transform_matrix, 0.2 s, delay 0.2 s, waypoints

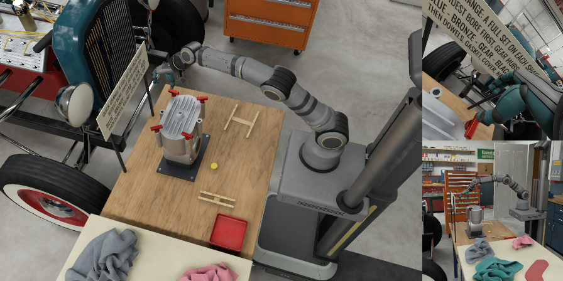R 690 -75 1055, 6 1 -100, 100 -8 6, 48, tips 12 10 105, 20 70 105, 6 71 105. Base. Camera 262 759 2028, 16 -54 -83, -96 -29 1
matrix: 0.077 0.995 0.059 0.690 0.997 -0.078 0.010 -0.075 0.014 0.058 -0.998 1.055; gripper: 0.048; thumb: 0.012 0.010 0.105; index: 0.020 0.070 0.105; middle: 0.006 0.071 0.105
base: 0.000 0.000 0.000

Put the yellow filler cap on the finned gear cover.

matrix: -0.251 0.968 0.010 0.598 0.967 0.250 0.055 -0.076 0.050 0.023 -0.998 1.067; gripper: 0.040; thumb: 0.013 0.013 0.105; index: 0.020 0.067 0.105; middle: 0.006 0.068 0.105
base: 0.000 0.000 0.001
